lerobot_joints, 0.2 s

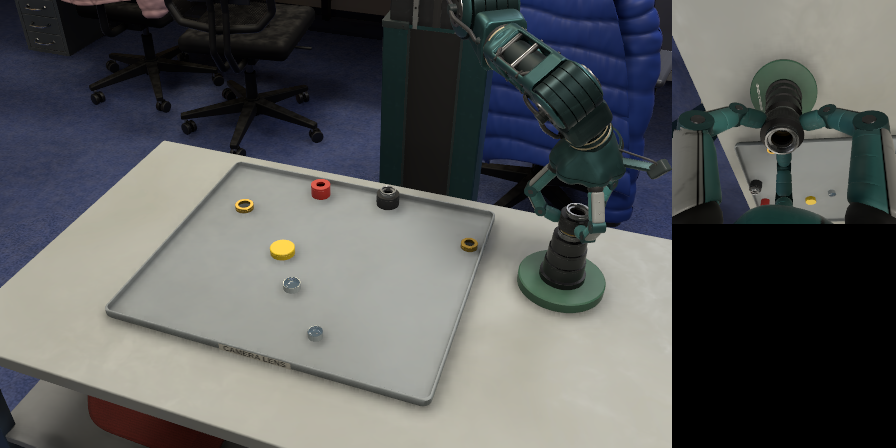R joints -34 46 48 39 -107 75, 465 336 116, 0 0 -100, 83 -56 0, 39, tips 0 -30 137, 24 14 135, -22 13 135. Torso joints 822. Base. Camera 1368 308 755, -75 -28 -60, -34 94 -1
{"j1.pos": -33.7, "j2.pos": 45.9, "j3.pos": 47.9, "j4.pos": 38.7, "j5.pos": -106.8, "j6.pos": 75.3, "grip.pos": 26, "thumb_x.pos": 0.0, "thumb_y.pos": -30.4, "thumb_z.pos": 137.2, "index_x.pos": 23.7, "index_y.pos": 13.7, "index_z.pos": 135.3, "middle_x.pos": -22.1, "middle_y.pos": 12.7, "middle_z.pos": 134.7, "t1.pos": 821.8, "forward.pos": 0.0, "left.pos": 0.0, "turn_left.pos": 0.0}

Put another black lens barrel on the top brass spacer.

{"j1.pos": -33.6, "j2.pos": 45.4, "j3.pos": 47.3, "j4.pos": 38.8, "j5.pos": -104.7, "j6.pos": 76.0, "grip.pos": 16, "thumb_x.pos": 0.0, "thumb_y.pos": -21.5, "thumb_z.pos": 133.0, "index_x.pos": 9.8, "index_y.pos": 5.7, "index_z.pos": 127.3, "middle_x.pos": -11.1, "middle_y.pos": 6.8, "middle_z.pos": 128.6, "t1.pos": 821.7, "forward.pos": 0.0, "left.pos": 0.0, "turn_left.pos": 0.0}
